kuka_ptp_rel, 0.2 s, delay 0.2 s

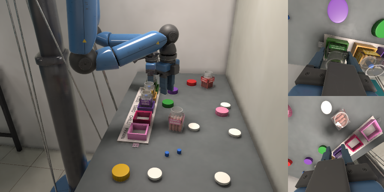R joints -8 -14 121 0 -107 63, 337 -179 142, 0 0 -100, -82 -57 0, 34. L joints -27 -12 104 0 -92 7, 331 88 56, 0 0 -100, -34 -94 0, 72. Torso joints 804. Base. Camera 98 -992 541, 15 88 -45, 98 -18 -2

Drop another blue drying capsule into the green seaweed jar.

L: PTP_REL {A1 0.04, A2 -0.10, A3 1.98, A4 0.01, A5 -1.88, A6 -0.03}
